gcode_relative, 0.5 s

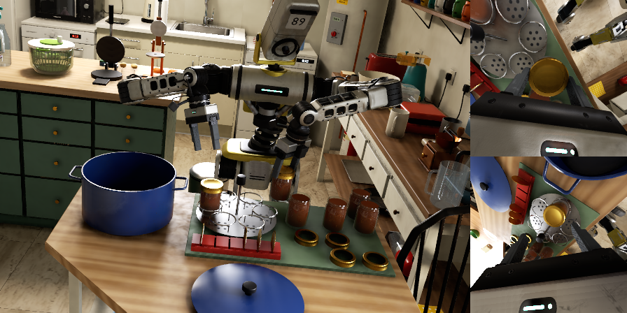R 428 -201 232, 29 27 -92, -70 -59 -40, 86. L 385 49 158, -13 -13 -98, -70 71 0, 71. Base. Camera 1859 -167 817, -92 4 -39, -1 99 12

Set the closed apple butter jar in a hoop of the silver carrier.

T1 G91 G1 X25.2 Y-111.6 Z16.8 A1.0 B14.0 C-31.0 S86.2
T2 G91 G1 X93.3 Y-50.4 Z-0.3 A0.1 B0.0 C44.0 S63.0
